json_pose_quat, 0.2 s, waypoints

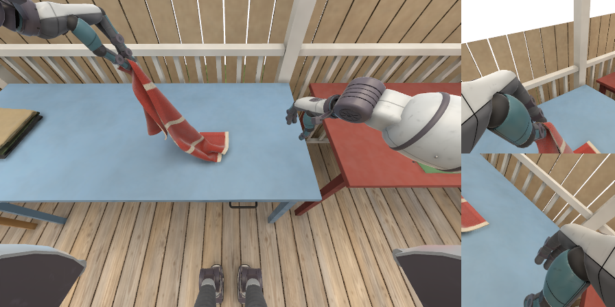R 570 -253 993, 0 0 -100, 95 31 0, 60, tips 21 18 153, 30 98 154, 6 98 155. L 601 285 1240, 8 -42 -90, -97 16 -17, 0, tips 20 -46 154, 30 -63 155, 5 -61 153. Base. Head 0 58. Camera 134 0 1504, 53 0 -85, 0 -100 0
{"right": {"position": [0.570, -0.253, 0.993], "rotation": [0.000, -0.587, -0.810, -0.002], "gripper": 0.060, "thumb": [0.021, 0.018, 0.153], "index": [0.030, 0.098, 0.154], "middle": [0.006, 0.098, 0.155]}, "left": {"position": [0.601, 0.285, 1.240], "rotation": [0.104, 0.616, -0.756, 0.196], "gripper": 0.000, "thumb": [0.020, -0.046, 0.154], "index": [0.030, -0.063, 0.155], "middle": [0.005, -0.061, 0.153]}, "base": [0.000, 0.000, 0.000], "head": [0.001, 1.012]}

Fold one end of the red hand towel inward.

{"right": {"position": [0.570, -0.254, 0.993], "rotation": [0.000, -0.587, -0.810, -0.001], "thumb": [0.022, 0.018, 0.153]}, "left": {"position": [0.595, 0.295, 1.257], "rotation": [0.110, 0.612, -0.757, 0.202], "thumb": [0.026, -0.083, 0.136], "index": [0.028, -0.036, 0.142], "middle": [0.007, -0.050, 0.148]}, "head": [0.002, 1.012]}
